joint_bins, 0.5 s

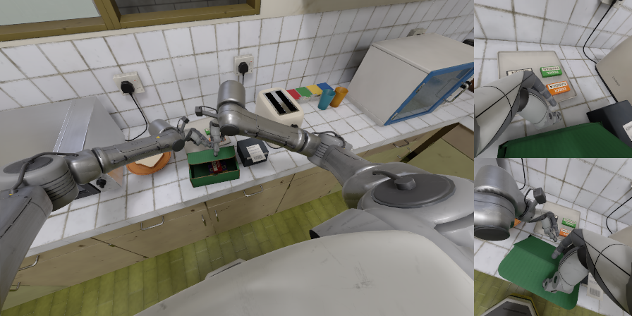R joints 38 38 -39 125 48 -101 83, 551 -116 189, -32 31 -90, 92 -14 -38, 32, tips 13 17 134, 16 84 136, 6 47 80, -11 43 71. L joints 67 23 -86 73 76 -27 79, 687 -120 73, -37 -66 -66, -92 15 37, 6, tips 16 -35 134, 17 -67 135, 7 -47 80, -11 -43 71. Torso joints 848. Base. Head -23 53. Camera 125 -30 693, 55 -24 -80, -39 -92 0

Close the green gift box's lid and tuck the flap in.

128 128 128 128 128 128 128 79 128 128 128 128 128 128 128 128 128 128 128 128 128 129 128 130 126 128 130 15 128 128 128 128 128 128 128 128 128 128 128 128 128 128 128 128 128 128
